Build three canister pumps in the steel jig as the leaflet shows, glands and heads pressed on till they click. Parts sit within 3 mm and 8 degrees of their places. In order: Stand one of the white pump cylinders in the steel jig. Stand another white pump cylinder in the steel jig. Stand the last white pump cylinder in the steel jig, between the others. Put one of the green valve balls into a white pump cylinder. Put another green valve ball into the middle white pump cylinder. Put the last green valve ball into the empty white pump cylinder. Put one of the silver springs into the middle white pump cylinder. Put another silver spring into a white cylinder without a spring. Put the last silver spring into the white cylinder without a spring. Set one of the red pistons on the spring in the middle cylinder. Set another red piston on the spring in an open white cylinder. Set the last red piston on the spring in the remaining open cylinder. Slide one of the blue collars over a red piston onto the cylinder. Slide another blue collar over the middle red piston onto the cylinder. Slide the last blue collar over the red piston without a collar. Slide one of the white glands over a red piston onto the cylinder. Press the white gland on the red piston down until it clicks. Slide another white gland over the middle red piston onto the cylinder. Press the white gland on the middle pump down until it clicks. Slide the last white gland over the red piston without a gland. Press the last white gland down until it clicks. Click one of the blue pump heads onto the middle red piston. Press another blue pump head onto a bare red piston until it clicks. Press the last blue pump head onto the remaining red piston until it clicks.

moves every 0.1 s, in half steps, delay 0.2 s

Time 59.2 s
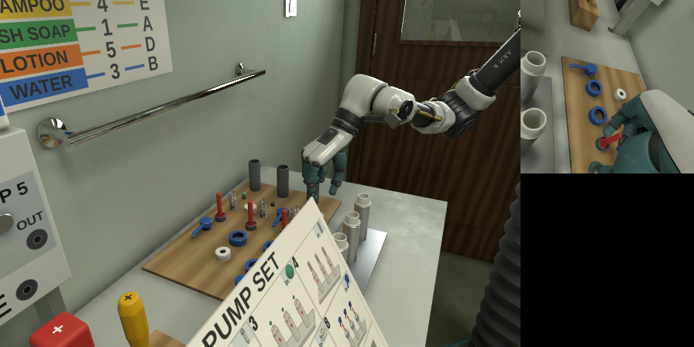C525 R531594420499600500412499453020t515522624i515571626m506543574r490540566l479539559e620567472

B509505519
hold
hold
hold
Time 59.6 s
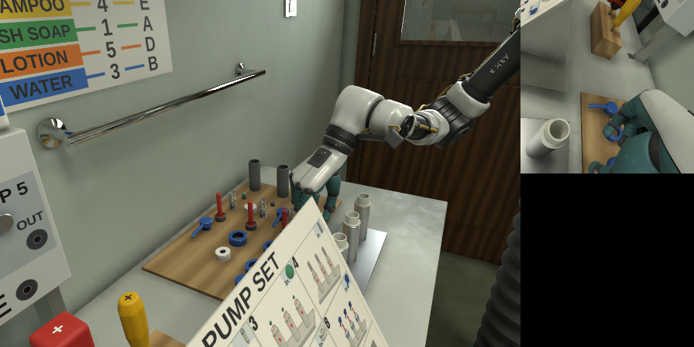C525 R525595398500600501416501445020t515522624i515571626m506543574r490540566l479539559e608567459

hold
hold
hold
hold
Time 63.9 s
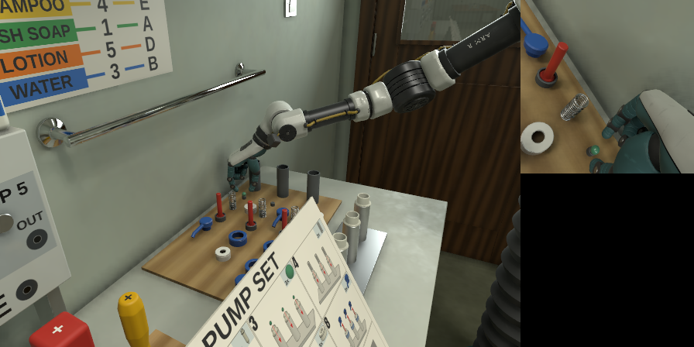C525 R485618476500600500400500502014t515526624i515567626m506543574r490540566l479539559e587548466

R504506499t500504500i500494500
Rt500504500i501494500
R505498497t500504500i501494500
Rt500504500i501494500
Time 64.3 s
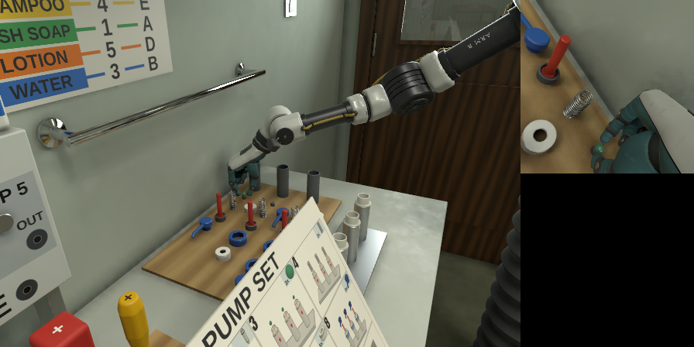C525 R485621476500600499400500502006t515531624i515560626m506543574r490540566l479539559e585548463

Rt500505500i500496500
Rt500503499i500495498
Rt501507497i502490496m500500498r500500498l500501498
Rt501511496i502487495m500500497r500500497l500500497
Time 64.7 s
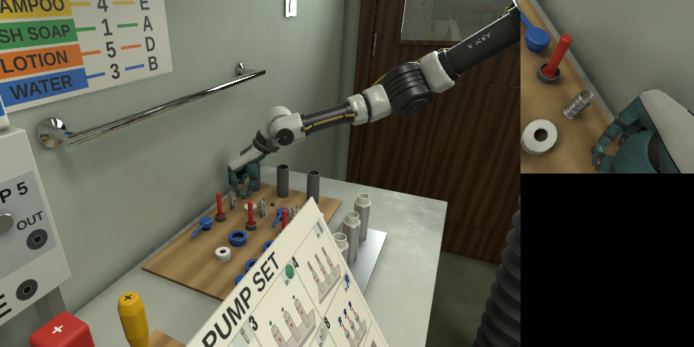C525 R485621476500600500400500502002t515534625i516557627m506543574r490540566l479539559e585548463

R504488499i502489496m500500497l501500497
R504476499501500502500t502512496i502489496m500500497r500500497l501501498
R509462488m500500497r500500497l501501498
R523454467m500500497l500500498
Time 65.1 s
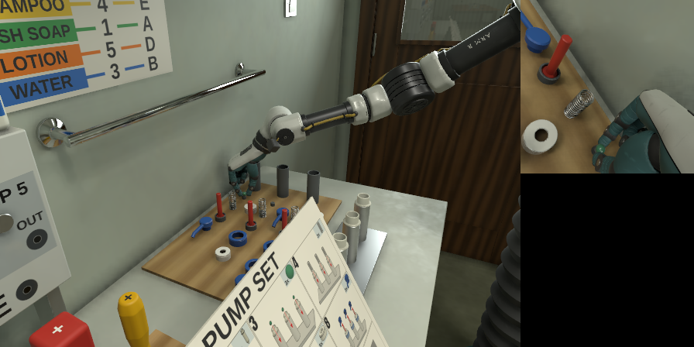C525 R485620476500600500400500502001t515533624i516555626m506544571r490540563l479539556e586548463

R536452441m500500497r500500497l500500498
R547456421
R552460408m500500497r500501497l500501498
R553464404
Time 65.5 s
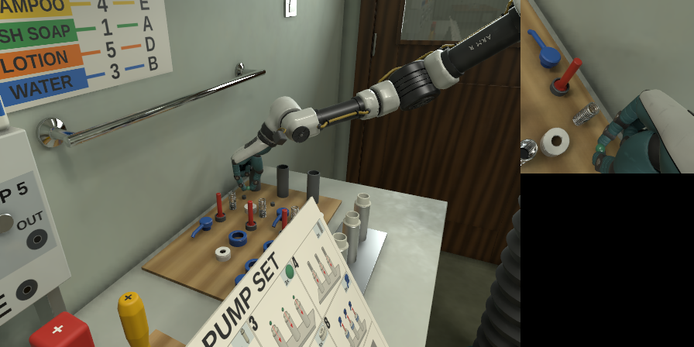C525 R489612468499600500400499502001t515534624i517555626m506544567r490540560l479540554e593548472

R553466404m500500497r500501498l500501498
R554466402
R553468404
R554468402m500501499r499501499l500501499
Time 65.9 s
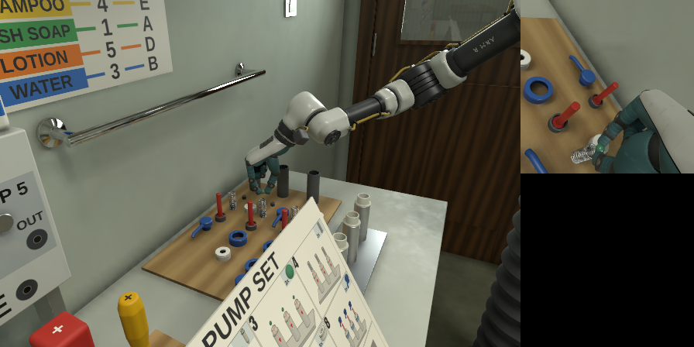C525 R500606450499600500400499502001t515534624i517555626m506544564r490541557l478541552e600550478

R554470402
R554470400
R553472404r500502499
R551472404500498498500
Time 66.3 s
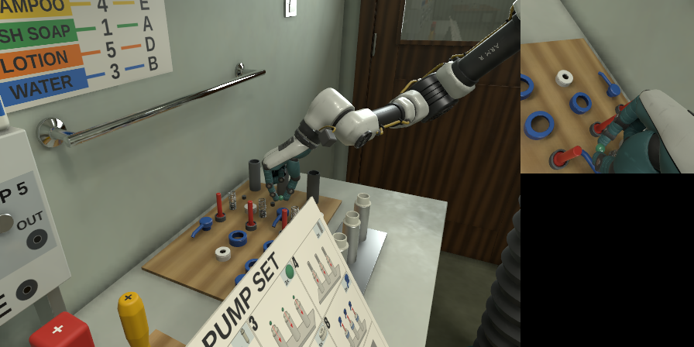C525 R510600431499600500400499502001t515534624i517555626m506545563r490542556l478542551e605556474

R552474402
R554474400
R554476400
R554478402
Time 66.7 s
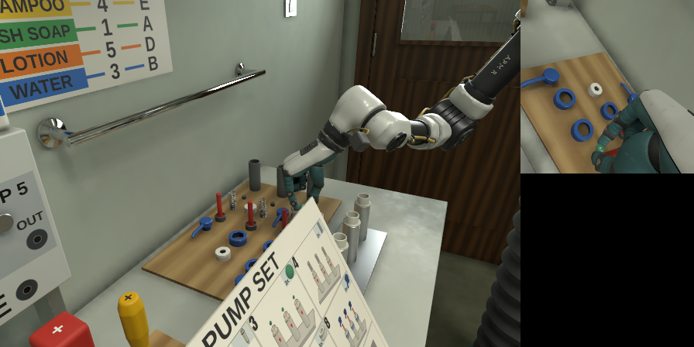C525 R521595412499600500400499501001t515534624i517555626m506545563r490543556l478542551e610568457

R550484408
R543488420
R533496444
R519502468
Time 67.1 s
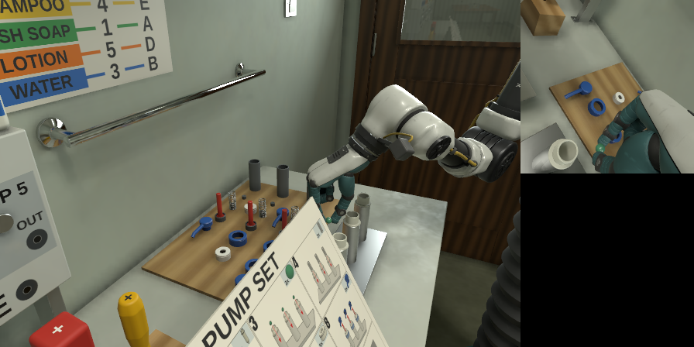C525 R531592394500600500400500501001t515534624i517555626m506545563r490543556l478542551e618577431

R510504486
hold
hold
hold
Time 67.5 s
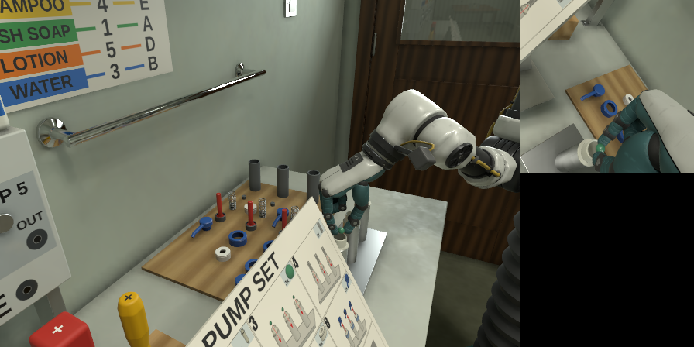C525 R534592388500600500400500501001t515534624i517555626m506545563r490543556l478542551e623577420

hold
Rt503511497
R500498498
R500498500
R500498500
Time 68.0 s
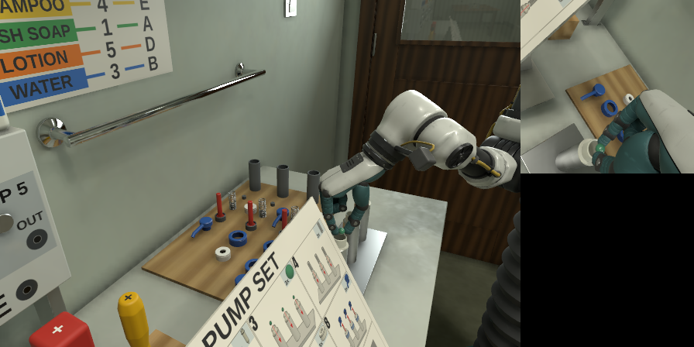C525 R534592388500600500400500501001t516534624i517555626m506545563r490543556l478542551e623578420

hold
hold
Rt500506498i500494498
Rt499500500i500499500
Rt500498500i500502500
